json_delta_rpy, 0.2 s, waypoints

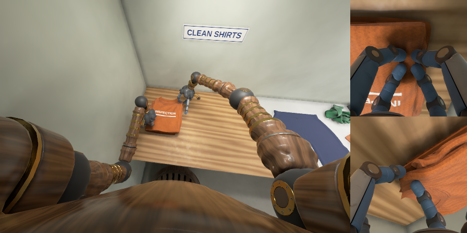R 773 -5 884, -14 31 -94, -19 92 33, 19, tips 0 -20 179, 142 0 161, 0 18 178, -142 0 161. L 535 259 885, 0 0 -100, -68 73 0, 19, tips 0 19 179, 20 0 179, 0 -19 178, -19 0 179. Base. Head 5 60. Camera 104 6 1770, 49 4 -87, 9 -100 0

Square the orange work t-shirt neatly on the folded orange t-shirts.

{"right": {"position": {"x": 0.8, "y": -2.5, "z": -0.3}, "grip": 0.11, "thumb": {"thumb_x": 0.0, "thumb_y": -0.4, "thumb_z": -0.3}, "index": {"index_x": 3.6, "index_y": 0.0, "index_z": -3.5}, "middle": {"middle_x": 0.0, "middle_y": 2.2, "middle_z": 0.7}, "ring": {"ring_x": -3.4, "ring_y": 0.0, "ring_z": -3.1}}, "left": {"position": {"x": 0.5, "y": -0.3, "z": -1.3}, "rotation": {"roll": 0.0, "pitch": -0.1, "yaw": 0.0}, "grip": 0.10, "thumb": {"thumb_x": 0.0, "thumb_y": 0.2, "thumb_z": 0.4}, "index": {"index_x": 0.3, "index_y": -0.5, "index_z": 0.2}, "middle": {"middle_x": -0.1, "middle_y": -1.0, "middle_z": 0.5}, "ring": {"ring_x": -0.7, "ring_y": -0.3, "ring_z": 0.4}}, "base": {"forward": -0.2, "left": 0.1, "turn_left": 0.0}}
